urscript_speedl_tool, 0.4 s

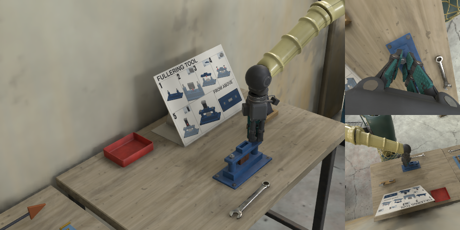R 253 878 1338, 0 100 1, 6 1 -100, 13. Base. Camera 988, -3 50 86, 100 5 0

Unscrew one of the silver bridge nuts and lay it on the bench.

speedl(in_tool([0.000, -0.002, 0.000, 0.01, -0.02, -2.05]), a=5)
rq_move(240)
set_base([0.000, 0.000, 0.000])
